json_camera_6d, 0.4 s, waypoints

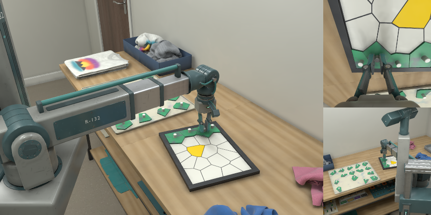R 172 81 1257, 3 86 50, -95 19 -26, 12. Base. Camera 743, -3 -87 -50
{"arm": {"position": [0.172, 0.081, 1.257], "rotation": [0.319, 0.469, -0.824, -0.947, 0.190, -0.259], "gripper": 0.012}, "base": [0.000, 0.000, 0.000]}

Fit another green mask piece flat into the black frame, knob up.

{"arm": {"position": [0.171, 0.083, 1.260], "rotation": [0.319, 0.469, -0.824, -0.947, 0.190, -0.259], "gripper": 0.000}, "base": [0.000, 0.000, 0.000]}
